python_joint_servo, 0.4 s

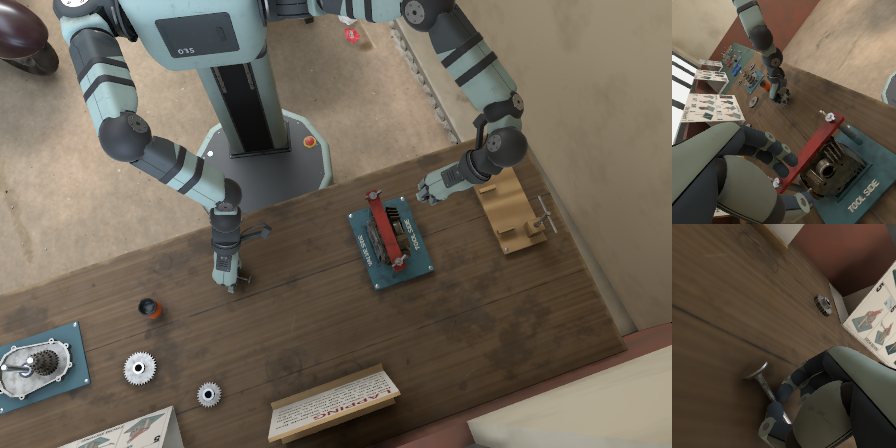R joints 96 -11 40 74 53 17 19, 555 -18 2, 0 0 -100, 95 -31 0, 0, tips 15 28 91, 16 45 91, 6 38 52, -8 36 47. L joints 135 46 -9 61 -41 -77 -79, 487 441 249, -1 0 -100, -17 99 0, 25, tips 12 -20 104, 20 -59 105, 5 -58 105, -9 -34 55. Torso joints 805. Base. Camera 879 213 1335, -31 2 -95, 12 99 -2
right.servo_j([1.677, -0.201, 0.704, 1.292, 0.927, 0.296, 0.335])
right.gripper.move(0.000)
right.move_thumb(0.015, 0.028, 0.091)
right.move_index(0.016, 0.045, 0.091)
right.move_middle(0.006, 0.038, 0.052)
right.move_ring(-0.008, 0.036, 0.047)
left.servo_j([2.355, 0.807, -0.154, 1.067, -0.715, -1.342, -1.387])
left.gripper.move(0.025)
left.move_thumb(0.012, -0.020, 0.104)
left.move_index(0.020, -0.059, 0.105)
left.move_middle(0.005, -0.058, 0.105)
left.move_ring(-0.009, -0.034, 0.055)
torso.move(0.805)
base.move(0.000, 0.000, 0.000)

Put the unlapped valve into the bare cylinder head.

right.gripper.move(0.008)
right.move_thumb(0.014, 0.024, 0.091)
right.move_index(0.015, 0.053, 0.091)
right.move_middle(0.006, 0.037, 0.060)
right.move_ring(-0.008, 0.034, 0.054)
